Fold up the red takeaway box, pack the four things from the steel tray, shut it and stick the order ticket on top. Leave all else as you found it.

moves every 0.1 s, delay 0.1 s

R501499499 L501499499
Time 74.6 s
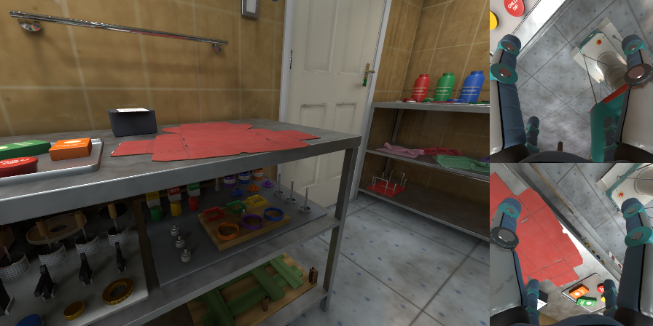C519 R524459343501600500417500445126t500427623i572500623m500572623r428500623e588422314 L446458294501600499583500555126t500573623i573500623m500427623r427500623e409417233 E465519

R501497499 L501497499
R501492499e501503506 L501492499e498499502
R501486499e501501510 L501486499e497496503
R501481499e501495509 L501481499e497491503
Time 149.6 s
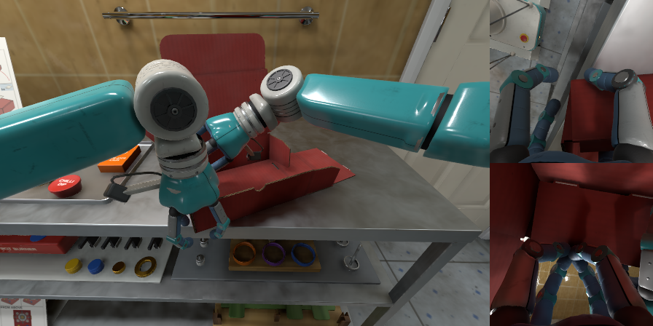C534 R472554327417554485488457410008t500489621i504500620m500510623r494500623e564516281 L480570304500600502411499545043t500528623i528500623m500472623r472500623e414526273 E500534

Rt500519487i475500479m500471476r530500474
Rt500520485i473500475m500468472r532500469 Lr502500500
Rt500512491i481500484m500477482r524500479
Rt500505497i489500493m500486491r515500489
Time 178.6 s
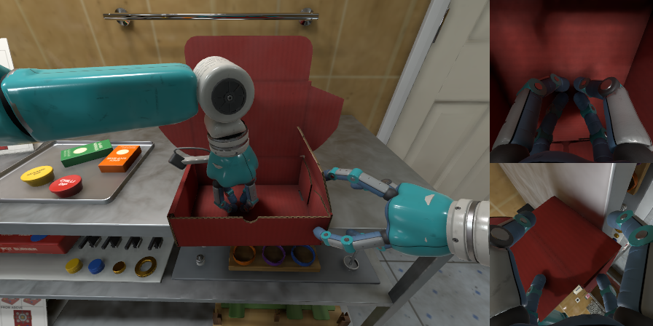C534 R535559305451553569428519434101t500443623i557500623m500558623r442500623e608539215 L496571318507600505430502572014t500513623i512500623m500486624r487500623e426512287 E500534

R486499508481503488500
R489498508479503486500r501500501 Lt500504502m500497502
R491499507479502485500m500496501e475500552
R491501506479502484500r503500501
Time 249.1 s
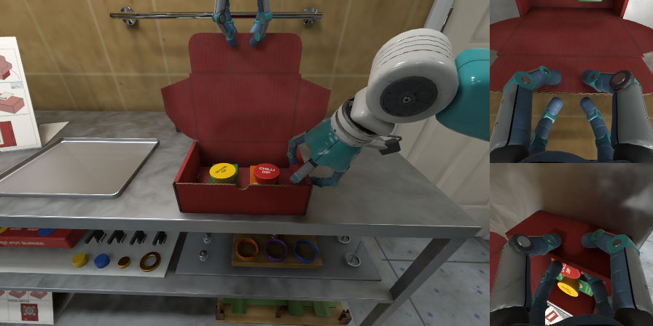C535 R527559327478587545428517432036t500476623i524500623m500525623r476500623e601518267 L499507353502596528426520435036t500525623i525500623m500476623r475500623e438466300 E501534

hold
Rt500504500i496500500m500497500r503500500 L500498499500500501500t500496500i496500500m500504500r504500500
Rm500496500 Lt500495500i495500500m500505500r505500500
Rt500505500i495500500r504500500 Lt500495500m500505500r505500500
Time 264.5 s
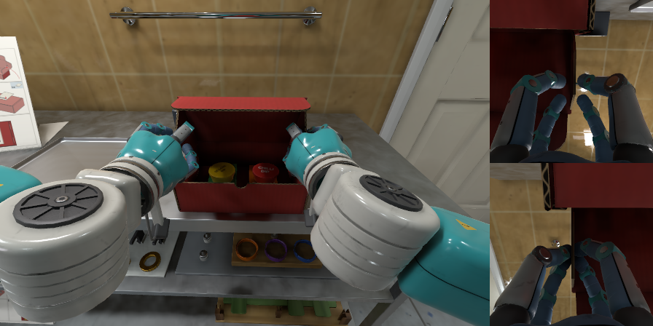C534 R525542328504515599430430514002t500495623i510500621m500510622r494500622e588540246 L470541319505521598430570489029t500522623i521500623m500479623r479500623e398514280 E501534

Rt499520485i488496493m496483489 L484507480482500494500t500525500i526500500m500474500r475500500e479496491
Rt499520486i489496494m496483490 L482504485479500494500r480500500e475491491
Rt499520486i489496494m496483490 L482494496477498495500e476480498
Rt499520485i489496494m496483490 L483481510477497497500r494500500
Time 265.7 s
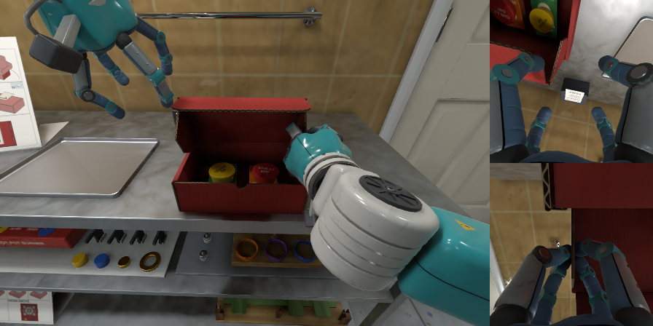C534 R525542328504515599430430514002t500495623i510500621m500510622r494500622e588540246 L467516324516591538443540429080t500547623i546500623m500454623r453500623e389483289 E501534

Rt499520485i490495494m496484490 L539483505481506498500
Rt499520485i490495494m496484490 L543499508482508507500
Rt499520485i490495494m496484490 L547509511482509512500
Rt499520485i490495495m496484490 L547511512483509513500
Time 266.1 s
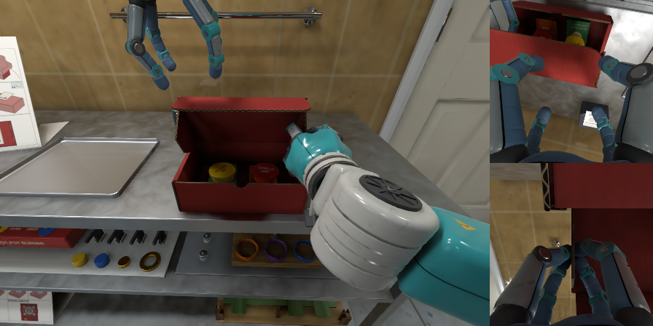C534 R525542328504515599430430514002t500495623i510500621m500510622r494500622e588540246 L486514326512599509433515427080t500547623i546500623m500454623r453500623e413478299 E501534

Rt499520485i490495495m496484490 L537512509486508511500
Rt499520485i490495495m496484490 L525514505491505507500
Rt499520485i490495495m496484490 L512517503496502504500
Rt499519487i491497496m498485492r519500487 L502519501
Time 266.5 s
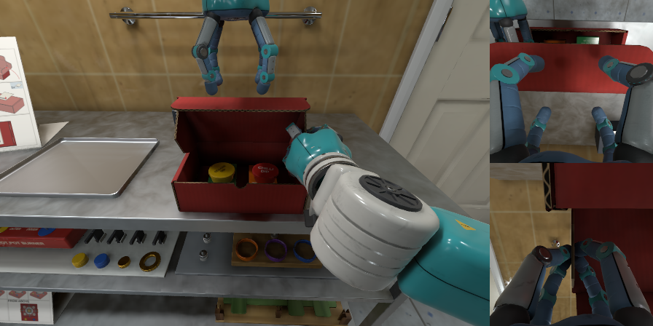C534 R525542328504515599430430514002t500495623i510500621m500510622r494500622e588540246 L498520328500600493426495433080t500547623i546500623m500454623r453500623e433476300 E501534

Rt500509495i496498498m498493497r509500495 L498514500
Rt500499500i501500500m500501500r499500500
Rt500498500i502500500m500502500r498500500 L500500500
Rt500497500i503500500m500503500r498500500 L500499500500500500500
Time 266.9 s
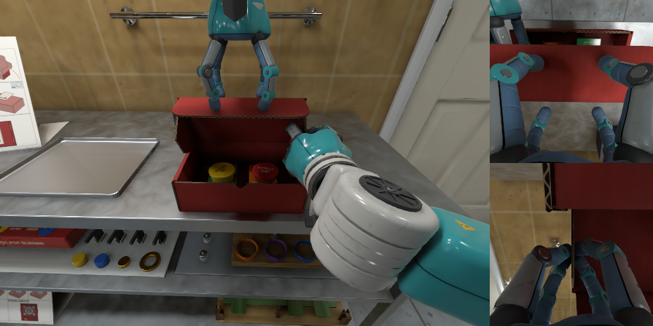C534 R525542328504515599430430514006t500493623i512500622m500512622r491500623e588540246 L497524328500600493426495432080t500547623i547500623m500454623r453500623e433479300 E501534

Rt500497499i504500500m500504500r497500499
Rt500489499i510500501m500509500r491500500
Rt500488499i508500501
Rt500489500i504500501m500504501 Li499500501
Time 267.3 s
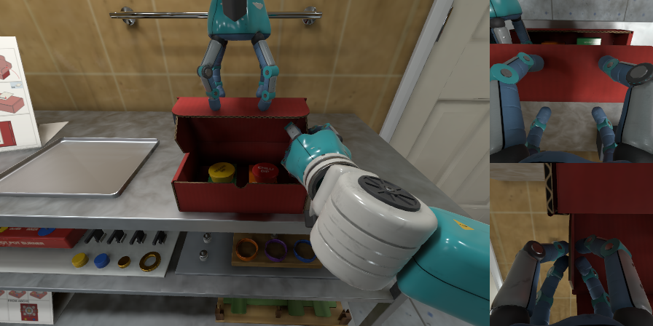C534 R525542328504516599429431514022t500483622i519500622m500518622r485500623e588540246 L497524328500600493426495432080t500547623i547500623m500454623r453500623e433479300 E501534

Rt500497501i499500501m500500501
Rt500501501i499500501
R500496486r499500500 L500500499
R498492468499500500500e503506486 L500501499
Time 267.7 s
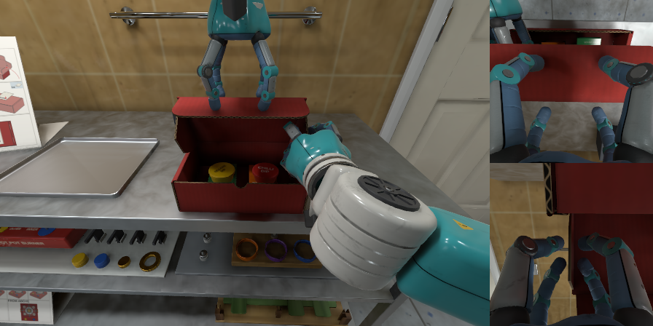C535 R524542326504516599429431514025t500481623i519500623m500519623r482500623e588541245 L497524328500600493426495432080t500547623i547500624m500454623r453500623e433479300 E501534

R498491463e502506484 L500501499i499500500
R499492470499500501500e502505486 L500501499
R508497478496499501500 L500501499
R521502483491497501500 L500502499
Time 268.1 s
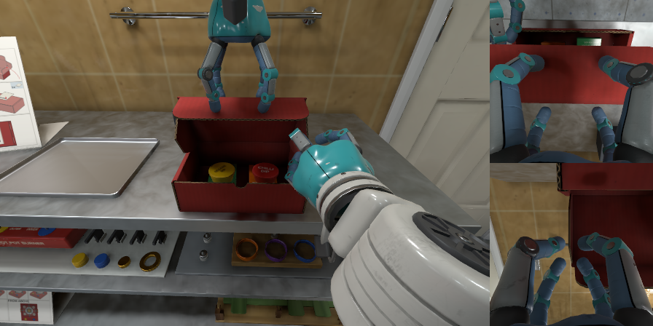C534 R525539312503520598430430516024t500481623i519500623m500519623r482500623e591543238 L497525328500600493426495432080t500547623i547500624m500454623r453500623e433479300 E501534

R532504484488495501500 Li500500499
R537505481486494502500e546483484 L500501499
R527503485490496502500e535485489
R511500494 L500500500
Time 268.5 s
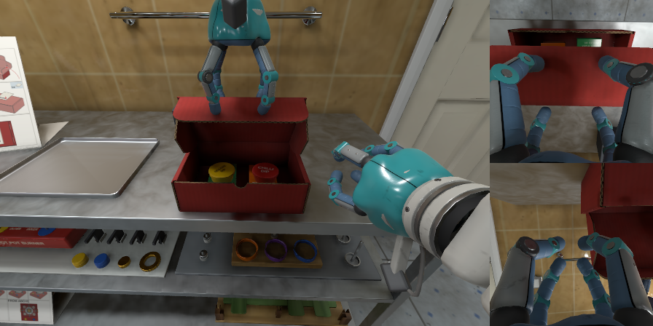C534 R538542305496536593431432523024t500481623i519500623m500519623r482500623e607537232 L497526328500600493426495432080t500547623i546500623m500454623r453500623e433480300 E501534

R501499499499500500500
hold
Li500500501
L500507498503500500500
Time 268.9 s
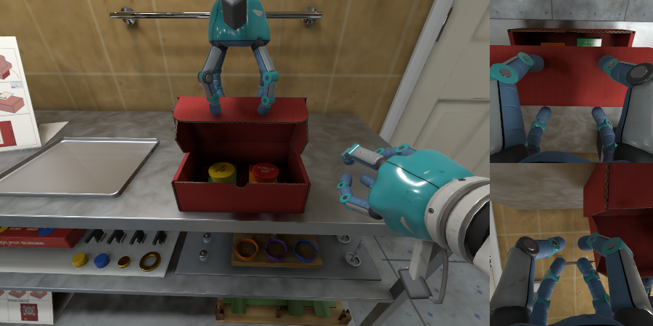C534 R538542305495537593431432524024t500481623i519500623m500519623r482500623e608537232 L497526328500600493426495433080t500547623i547500623m500454623r453500623e433479300 E501534

L500517497507500500500i500500501
L500524499509500500500
L500526502509500500500
L500525502509499500500r501500500
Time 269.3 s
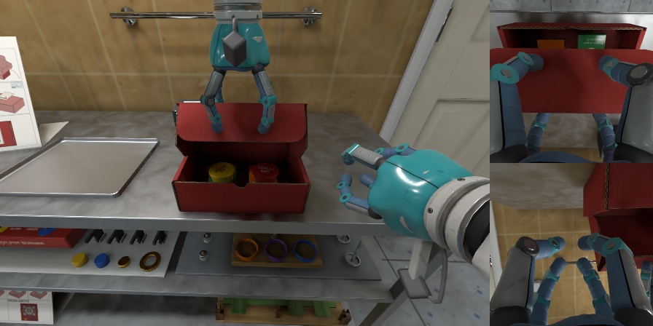C534 R538542305496537593431432524024t500481623i519500623m500519623r482500623e608537232 L497535329500600504426503433080t500547623i548500623m500453623r452500623e430485299 E501534

L499523499510499500500i498500500
L499521495513499500500
L499519491516500500500r502500500
L499520490517500499500i497500500
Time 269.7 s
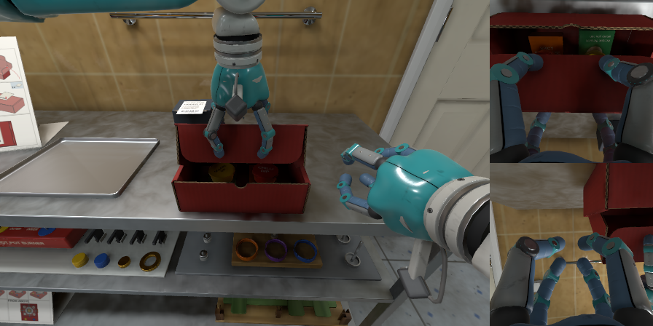C534 R538542305496537593431432524024t500481623i519500623m500519623r482500623e608537232 L497544327501597523426516434081t500547623i548500623m500453623r452500623e426490298 E501534

L499523490516499499500e492512496
L499516489506499500500
L499505487493500500500t500498501i496500500r504500501
L499499482487500500500m500504501
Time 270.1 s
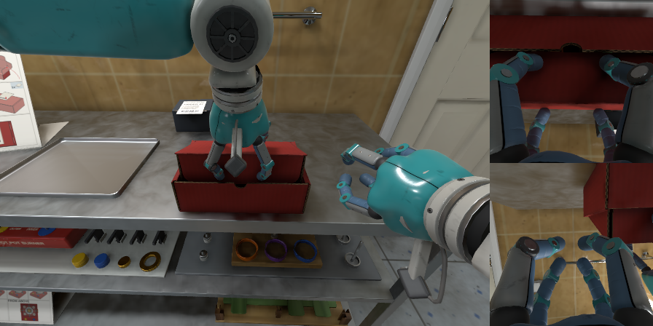C534 R538542305496537593431432524024t500481623i519500623m500519623r482500623e608537232 L497549322501595532426523436083t500548623i548500623m500451623r449500623e425493297 E501534

L499499477488500500500t500494500i492500500m500511500r512500500
L499506479491500500500t500500499i501500500m500501500r503500500
L500513488493500500500r502500500
L500516494495500500500t500503500m500498500
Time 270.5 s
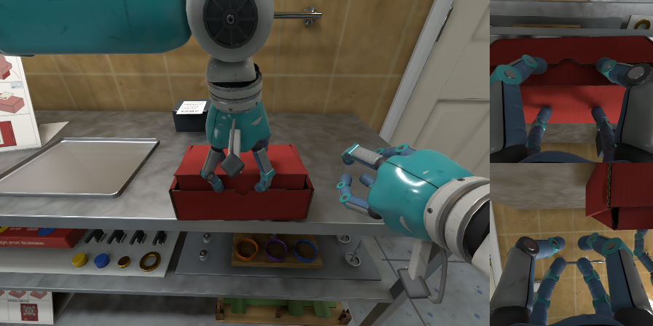C534 R538542305496537593431432524024t500481623i519500623m500519623r482500623e608537232 L497552315501598519426514434078t500545623i545500623m500454623r453500623e424495296 E501534

L500514497
L499509499
hold
hold
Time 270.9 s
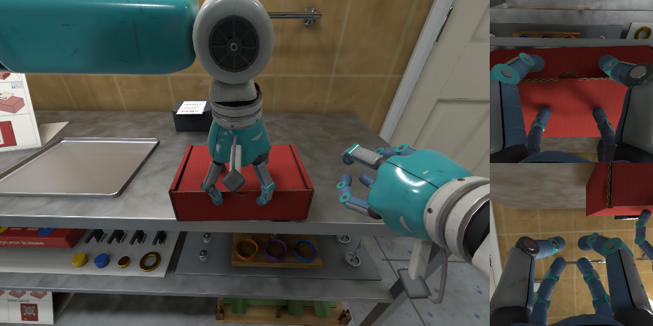C534 R538542305496537593431432524024t500481623i519500623m500519623r482500623e608537232 L497555314501598518426513434080t500547623i547500623m500453623r452500623e425497296 E501534

L499502505
L499502511r503500501
L500502515
L500502516
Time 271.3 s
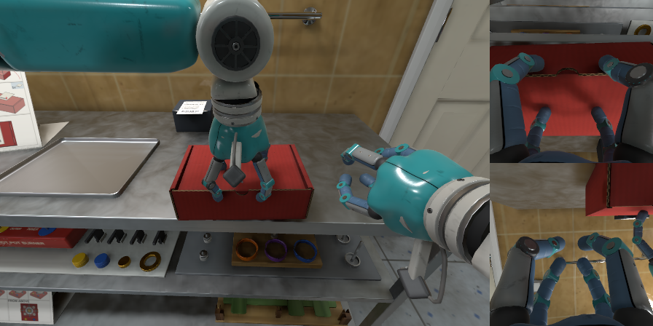C534 R538542305496537593431432524024t500481623i519500623m500519623r482500623e608537232 L497555318500598518426512434081t500548623i547500623m500453623r455500623e426496296 E501534

L500502516t500499500
L500502515r499500501
Lt500498500
L499502504i499500500r498500501
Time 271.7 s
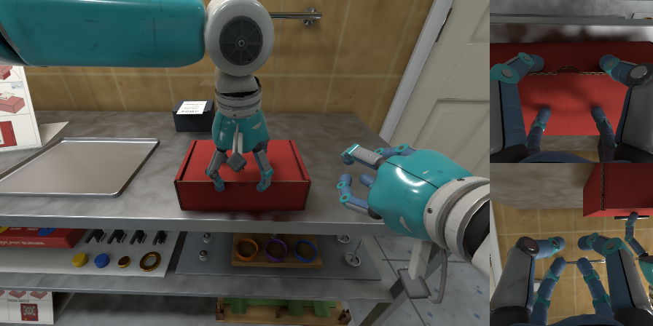C534 R538542305496537593431432524024t500481623i519500623m500519623r482500623e608537232 L497555323500598518426512433081t500548623i547500623m500453623r455500623e427496296 E501534

hold
Lt500497500
R500499501500499499500t500496500i504500500m500504500r496500500 L499500502499499499500t500499500m500504500r504500501
R497498505497494496500t500495500i505500500m500505500r495500500 L497489503499497497500i500500499m500512500r512500501
R494497510493490493500i504500500 L495477506498495495500t500500499i501500500m500512500
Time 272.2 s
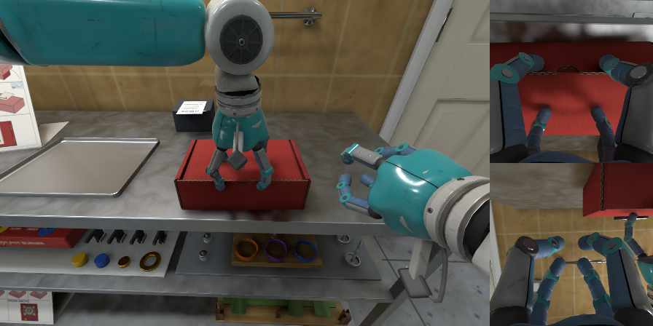C534 R538542306493539592428434522029t500478623i521500623m500521623r479500623e609536234 L497554323501599517428513432077t500548623i547500623m500457623r458500623e426495296 E501534

R493497513492488491500 L490477510497488489500m500512500r512500500
R493497512492488490500 L485486513496482484500t500501500i500500501m500512500r513500499
R493497512492488490500 L483490515496479482500m500512500r513500500
R493496512492488491500 L483490515496479481500m500512500r512500500e467508490
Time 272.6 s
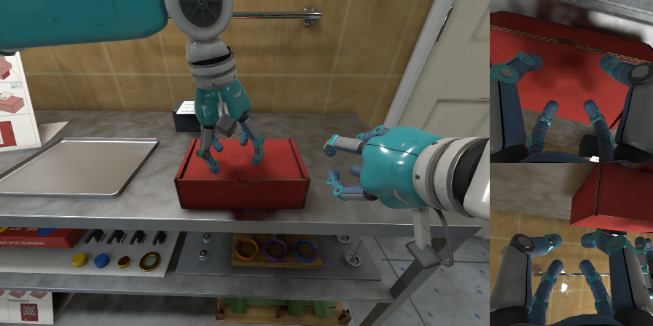C534 R535541311484552584416448516034t500476623i523500623m500523623r477500623e611528246 L492547329518597514450521416064t500548623i548500624m500471623r473500623e415496294 E501534

R493496512492487491500 L483491515496479481500t500495500i495500499m500504498r503500498
R493497511492487491500 L483492515496479482500t500487499i484500498m500511495r510500495
R492497511492488491500 L483493515496479482500t500493500i494500500m500505500r503500500
R493496512492488491500 L483493514496479481500t500489500i490500500m500502501
